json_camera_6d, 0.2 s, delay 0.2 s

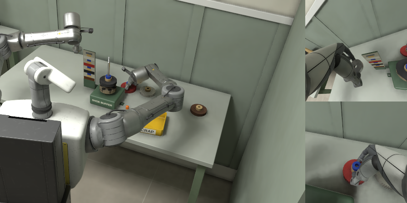R -142 -94 2030, -52 55 66, 41 -52 75, 17, tips 16 28 122, 18 72 123, 7 49 68, -11 47 60. L -387 -266 1773, -11 79 60, 14 61 -78, 26, tips 15 -20 122, 17 -77 124, 7 -49 68, -11 -47 60. Base. Camera 1929, 10 -79 -60
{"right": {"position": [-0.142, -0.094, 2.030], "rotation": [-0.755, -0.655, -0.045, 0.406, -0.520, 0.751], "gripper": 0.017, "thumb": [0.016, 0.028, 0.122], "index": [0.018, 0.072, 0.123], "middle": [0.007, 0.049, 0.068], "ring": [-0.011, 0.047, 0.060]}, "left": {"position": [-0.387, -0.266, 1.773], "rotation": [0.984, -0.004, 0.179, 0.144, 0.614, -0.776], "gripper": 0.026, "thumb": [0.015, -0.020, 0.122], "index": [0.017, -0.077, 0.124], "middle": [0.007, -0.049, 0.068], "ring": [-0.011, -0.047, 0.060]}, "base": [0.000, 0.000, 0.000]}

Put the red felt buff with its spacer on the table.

{"right": {"position": [-0.142, -0.093, 2.030], "rotation": [-0.755, -0.655, -0.044, 0.406, -0.519, 0.752], "gripper": 0.019, "thumb": [0.016, 0.026, 0.122], "index": [0.017, 0.074, 0.124], "middle": [0.007, 0.048, 0.068], "ring": [-0.011, 0.046, 0.061]}, "left": {"position": [-0.387, -0.267, 1.773], "rotation": [0.984, -0.004, 0.179, 0.144, 0.614, -0.776], "gripper": 0.012, "thumb": [0.016, -0.031, 0.120], "index": [0.019, -0.065, 0.120], "middle": [0.007, -0.049, 0.068], "ring": [-0.011, -0.047, 0.060]}, "base": [0.000, 0.000, 0.000]}
